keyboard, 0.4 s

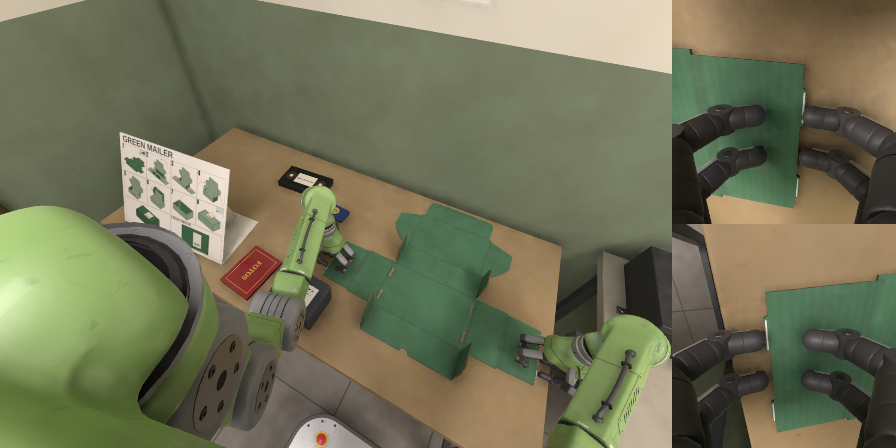R 481 777 201, -18 98 11, -84 -21 50, 26, tips 19 -21 131, 18 21 131, -18 21 131, -18 -21 131. L -2 777 487, 17 98 -11, -84 21 50, 25, tips 18 21 130, 18 -21 131, -18 -21 131, -18 20 130. Base. Camera 779, 0 77 64, 100 0 0

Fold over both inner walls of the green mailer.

R> a7 r2 w4 x10 thumb 0 1 0 L> d7 r1 s4 x10 ring 0 1 0
